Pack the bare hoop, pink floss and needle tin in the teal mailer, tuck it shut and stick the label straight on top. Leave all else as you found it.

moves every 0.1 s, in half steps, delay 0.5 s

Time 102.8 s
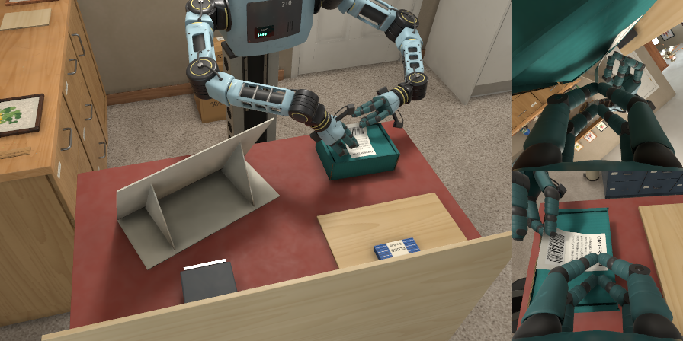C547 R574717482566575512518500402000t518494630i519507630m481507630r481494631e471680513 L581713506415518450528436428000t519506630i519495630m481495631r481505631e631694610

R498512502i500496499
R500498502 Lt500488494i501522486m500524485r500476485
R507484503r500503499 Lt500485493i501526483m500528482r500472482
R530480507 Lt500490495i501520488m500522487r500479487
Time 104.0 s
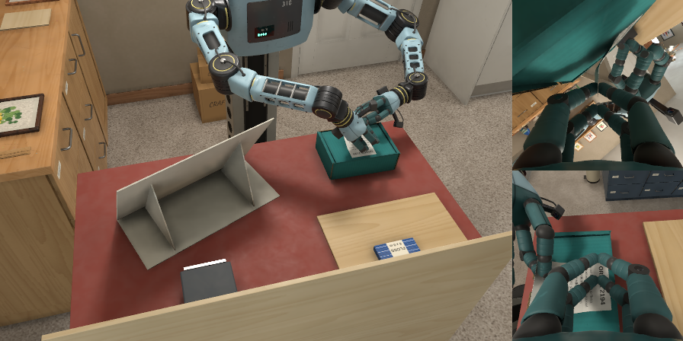C547 R587718485565575512518500402000t518494630i519507631m481506630r481493630e484679516 L582713507415518450528436428000t519506630i519495630m481495631r481505631e631694610

Lt500482491i501529479m500531478r500469478
Lt500480489i501532475m500535474r500466474
Lt500477486i501535470m500538469r500463469
Lt500488494i500520488m500521488r500479488
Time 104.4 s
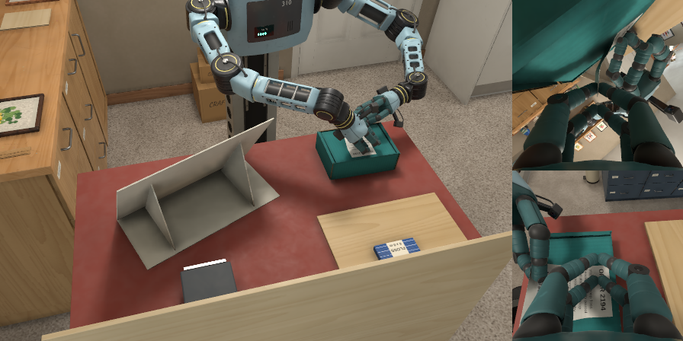C547 R588720485566574511517500402000t518494630i519507631m481507630r481494630e484680516 L581713507415518450528436429000t519506630i519495630m481495631r481505631e631694610

Lt500501500i500499500m500499500r500501500
Lt500503500i500498500m500497500r500502500
Lt500504500i500496500m500496500r500504500
Lt500508500i500492500m500491499r500508499
Lt500508501i500490501r500508500
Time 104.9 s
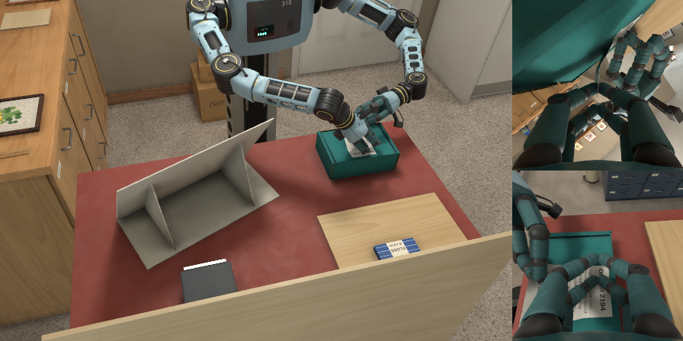C547 R588720485566574511517500402000t518494630i519507631m481507630r481494630e484680516 L581713507415518450528436429000t519506630i519496630m481495631r481505631e631694610

Ri500497498 Lt500505501i500489501m500494500
Li500491501
Rr500502499 L497498507i500493501
L495494515i500494501
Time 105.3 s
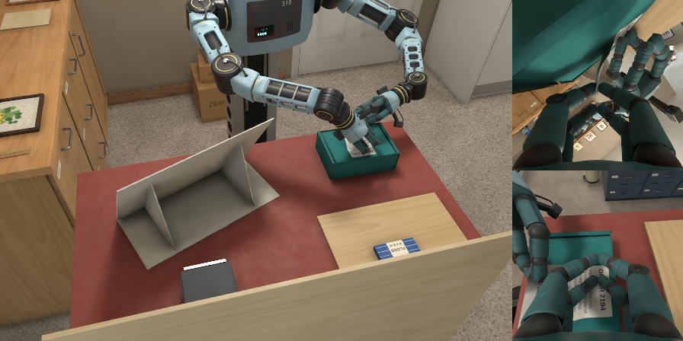C547 R588720485566574511517499402000t518494630i519507631m481507630r481494630e484680516 L581713507415518450528436428000t519509630i519493630m481492631r481508631e631694610

L494492523
Rm500498500 L494492525i500502500
L497492527i500504500
L501490530
